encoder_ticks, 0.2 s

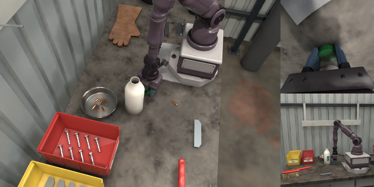R joints -48 46 0 133 -10 1 -14, 179 198 22, 0 0 -100, -95 30 0, 40. Camera 116 777 839, 9 -55 -83, -97 -23 5
1503,2573,2049,3561,1932,2058,1884,40

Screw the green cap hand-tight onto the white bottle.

1524,2485,2067,3604,1904,2105,1854,30
